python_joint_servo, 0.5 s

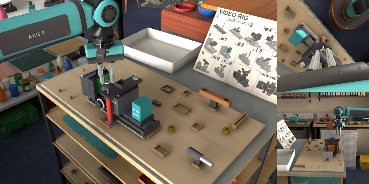R joints 25 -14 101 0 93 -68, 466 -190 197, 0 0 -100, -68 74 0, 20. Base. Camera -151 -637 665, 73 39 -57, 47 -88 -1
arm.servo_j([0.439, -0.241, 1.761, -0.001, 1.624, -1.183])
arm.gripper.move(0.020)
base.move(0.000, 0.000, 0.000)

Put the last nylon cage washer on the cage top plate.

arm.servo_j([0.440, -0.245, 1.805, -0.001, 1.584, -1.183])
arm.gripper.move(0.000)
